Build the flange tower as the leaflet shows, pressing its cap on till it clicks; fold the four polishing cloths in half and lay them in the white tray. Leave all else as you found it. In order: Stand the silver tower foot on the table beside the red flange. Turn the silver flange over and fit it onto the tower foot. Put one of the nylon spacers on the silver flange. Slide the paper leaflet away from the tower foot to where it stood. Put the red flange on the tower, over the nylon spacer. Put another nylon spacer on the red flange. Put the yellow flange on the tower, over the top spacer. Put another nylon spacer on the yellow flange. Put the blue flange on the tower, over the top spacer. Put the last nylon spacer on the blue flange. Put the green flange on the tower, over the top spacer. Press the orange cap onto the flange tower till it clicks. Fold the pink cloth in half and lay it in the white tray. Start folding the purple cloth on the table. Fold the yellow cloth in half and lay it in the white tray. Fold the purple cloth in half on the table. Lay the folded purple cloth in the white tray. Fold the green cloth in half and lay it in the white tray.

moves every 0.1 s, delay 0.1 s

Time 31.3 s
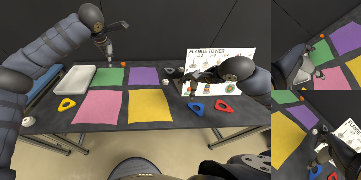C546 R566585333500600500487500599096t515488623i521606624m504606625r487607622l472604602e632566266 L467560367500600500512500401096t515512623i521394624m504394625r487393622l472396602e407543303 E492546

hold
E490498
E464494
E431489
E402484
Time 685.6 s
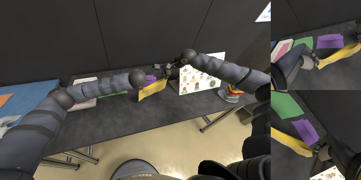C546 R553599379508600504453500588000t513535624i517548625m507545562r490543556l478542551e616554297 L509599353533593517547500412000t514461624i517447625m507456564r490457557l478459552e427570308 E492546

hold
hold
hold
hold
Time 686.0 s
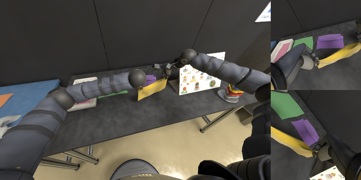C546 R553599379508600504453500588000t513535624i517548625m507545562r490543556l478542551e616554297 L509599354532593517547500412000t514461624i517447625m507456564r490457557l478459552e427570308 E492546

L500500500
hold
hold
hold
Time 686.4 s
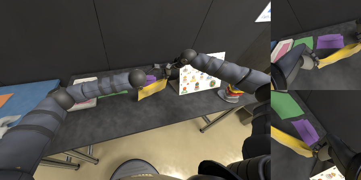C546 R553599379508600504453500588000t513535624i517548625m507545562r490543556l478542551e616554297 L509599354532593517547500412000t514461624i517447625m507456564r490457557l478459552e427570308 E492546

hold
hold
hold
hold
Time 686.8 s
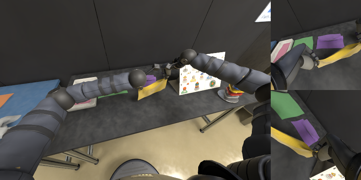C546 R553599379508600504453500588000t513535624i517548625m507545562r490543556l478542551e616554297 L509599354532593517547500412000t514461624i517447625m507456564r490457557l478459552e427570308 E492546

hold
hold
hold
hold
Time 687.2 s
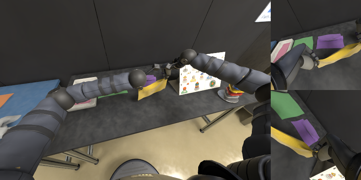C546 R553599379508600504453500588000t513535624i517548625m507545562r490543556l478542551e616554297 L509599354532593517547500412000t514461624i517447625m507456564r490457557l478459552e427570308 E492546

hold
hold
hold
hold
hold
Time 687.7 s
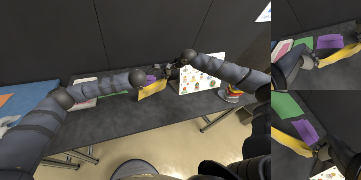C546 R553599379508600504453500588000t513535624i517548625m507545562r490543556l478542551e616554297 L509599354532593517547500412000t514461624i517447625m507456564r490457557l478459552e427570308 E492546

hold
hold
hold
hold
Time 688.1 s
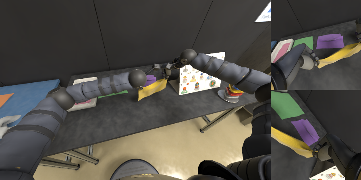C546 R553599379508600504453500588000t513535624i517548625m507545562r490543556l478542551e616554297 L509599354532593517547500412000t514461624i517447625m507456564r490457557l478459552e427570308 E492546

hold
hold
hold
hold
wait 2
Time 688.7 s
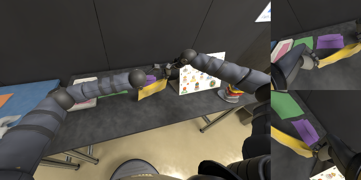C546 R553599379508600504453500588000t513535624i517548625m507545562r490543556l478542551e616554297 L509599354532593517547500412000t514461624i517447625m507456564r490457557l478459552e427570308 E492546

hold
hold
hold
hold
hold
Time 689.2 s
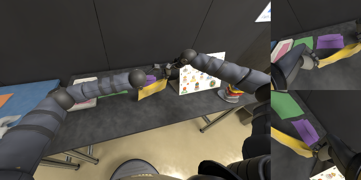C546 R553599379508600504453500588000t513535624i517548625m507545562r490543556l478542551e616554297 L509599354532593517547500412000t514461624i517447625m507456564r490457557l478459552e427570308 E492546

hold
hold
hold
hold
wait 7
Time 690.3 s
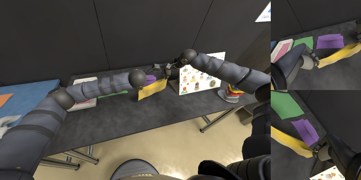C546 R553599379508600504453500588000t513535624i517548625m507545562r490543556l478542551e616554297 L509599354532593517547500412000t514461624i517447625m507456564r490457557l478459552e427570308 E492546

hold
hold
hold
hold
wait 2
